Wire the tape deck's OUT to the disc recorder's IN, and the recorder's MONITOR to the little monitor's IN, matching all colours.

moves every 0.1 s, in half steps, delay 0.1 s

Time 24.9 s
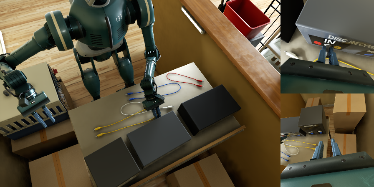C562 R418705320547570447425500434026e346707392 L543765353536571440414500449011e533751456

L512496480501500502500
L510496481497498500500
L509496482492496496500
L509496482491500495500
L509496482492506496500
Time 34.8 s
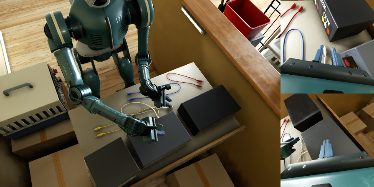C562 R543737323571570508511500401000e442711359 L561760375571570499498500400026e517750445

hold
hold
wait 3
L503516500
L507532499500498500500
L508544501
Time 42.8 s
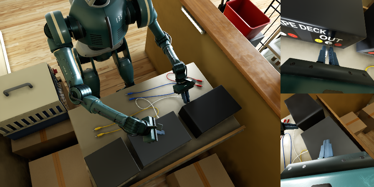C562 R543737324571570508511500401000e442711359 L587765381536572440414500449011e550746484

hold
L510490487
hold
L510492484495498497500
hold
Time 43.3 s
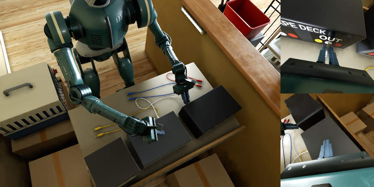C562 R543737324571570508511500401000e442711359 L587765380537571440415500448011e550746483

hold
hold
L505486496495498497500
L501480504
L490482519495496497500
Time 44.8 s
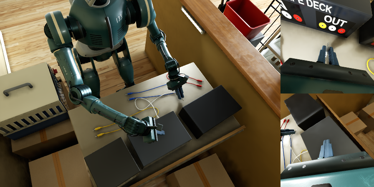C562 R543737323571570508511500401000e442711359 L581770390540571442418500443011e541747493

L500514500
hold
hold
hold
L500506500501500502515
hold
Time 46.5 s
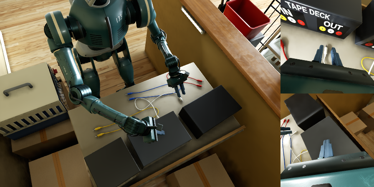C562 R543737323571570508511500401000e442711359 L579761391540571442418500443026e544747493

L500488503
hold
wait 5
L499500498
L497500497 B500501501
L493500495 B500503502
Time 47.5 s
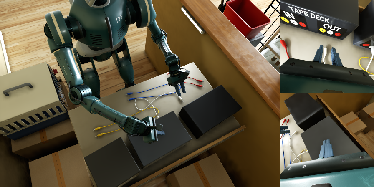C562 R543737323571570508511500401000e442711359 L579760391540571442418500443026e544747493

L491500492 B500504502
L487500490500502500500 B500505503
L483500488e502502493 B500507504
L480500485500502500500 B500508505
L479502484500502500500 B500509505
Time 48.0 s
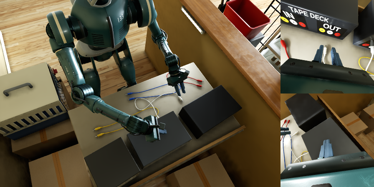C562 R547737326570570509512500401000e446711360 L579760392541571442418500443026e546747493

L475500482500502500500 B500510506
L473500478500504500500 B500511506
L473500478 B501512507
L467500477500504500500 B501514508
L466500476 B501514509
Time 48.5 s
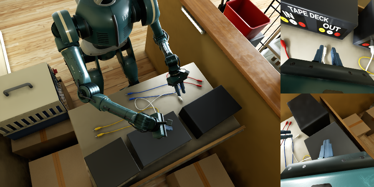C562 R555737330570570510514500401000e454711363 L579760391540571442418500443026e548749492

L464500472500504500500 B500515509
L463500471500504500500 B500515509
L461500471500504500500 B500516509
L461500471500504500500 B501517509
L459500470500504500500 B501517510
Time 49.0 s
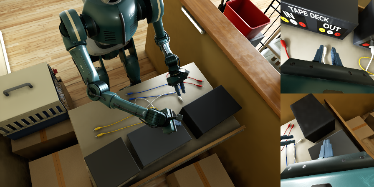C562 R567737337570570513518500402000e465711366 L579760391541571442418500443026e551752492

L458500469500504500500 B501517510
L458500468500504500500 B500517510
L460500470500504500500 B500517510
L458500470500504500500 B501517510
L458498470500504500500 B501517510
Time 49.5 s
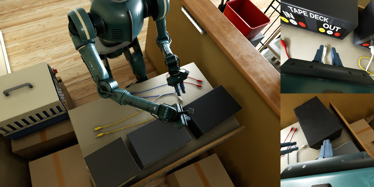C562 R580737345569570515521500402000e477711370 L579760391541571442418500442026e553753491

L459500470500504500500 B501517510
L460500471498504501500 B500517510
L463500472498504501500 B500516509
L463500471500504500500 B500516509
L464500473500504500500 B501515509
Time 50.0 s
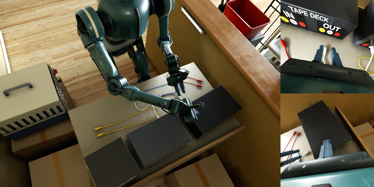C562 R591737353569571517525500403000e488711375 L579760392541571442418500442026e555754491

L467498476500504500500 B501514508
L469500479 B501513507
L471500478500502500500e494498482 B500512507
L474500480500504500500 B500511507
L477500484 B500509506
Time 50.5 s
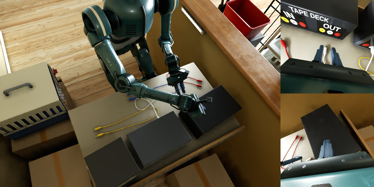C562 R601737360568571519527500404000e496711379 L579760392541571442418500442026e558754491

L478500485 B500508505
L483500487500502500500 B500507504
L487500489 B501507503
L489500492 B501505503
L492500493 B500504502
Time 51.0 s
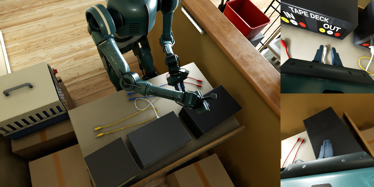C562 R606737364568570521529500404000e501711381 L579760392541571442418500443026e559753491

L494500497
hold
hold
hold
hold
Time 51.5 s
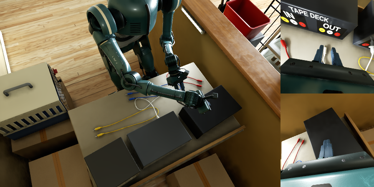C562 R607737365568570521529500404000e501711381 L579760392541571442418500442026e559753491

L504514498500496500500
L506530494500494500500
L506544494500492500500
L506548494500492500500
L503542496
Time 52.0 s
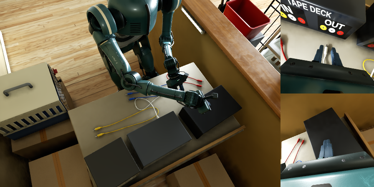C562 R607737365568570521529500404000e501711381 L580768391544571445421500438026e557754492

L501530497
L500520500
L501512502
L500504500
L500502500
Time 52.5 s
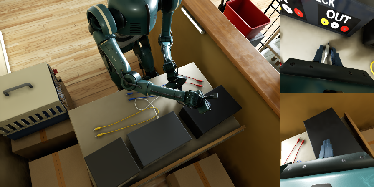C562 R607737365568570521529500404000e501711381 L581773390544571445422500438026e557754493

hold
hold
hold
L500500500500500500474
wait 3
L502498499
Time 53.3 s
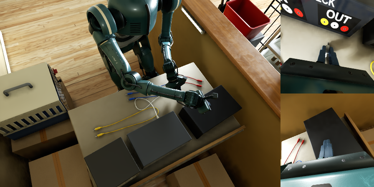C562 R607737365568570521529500404000e501711381 L580773390544571445422500438011e557754493

L505486497498504501500
L510472492497508499500
L514454483497510499500
L516444475500512500500
L512452475503510501500
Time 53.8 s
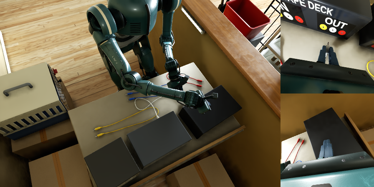C562 R607737365568570521529500404000e501711381 L583766388541570441418499442011e561753490

L509468479503508501500
L504486486
hold
L498500501
hold
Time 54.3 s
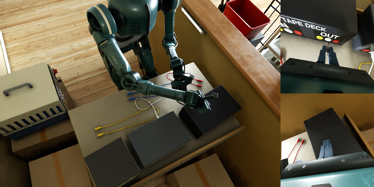C562 R607737365568570521529500404000e501711381 L584760384538571440416500446011e563752486

hold
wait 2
L504508495
L507518492502498499500
L509524488
L508522486
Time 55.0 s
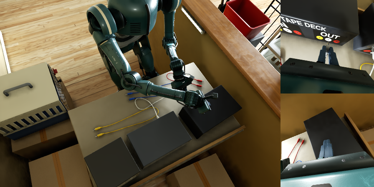C562 R607737365568570521529500404000e501711381 L585762383538571441416500446011e563751485

L509516488
L508510489
L508504489
L508502489
L506500490
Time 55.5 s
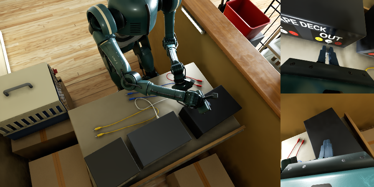C562 R607737365568570521529500404000e501711381 L587765380538571441416500446011e564751483

hold
L503500496
hold
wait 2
R499504494
R499510485
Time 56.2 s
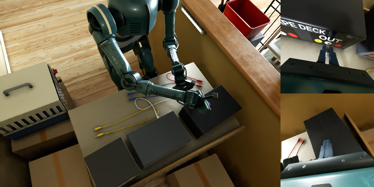C562 R607737365568570521529500404000e501711381 L588765379538571441416500446011e564750483

R497516474
R495518471
R494518473
R497514481
R499518489
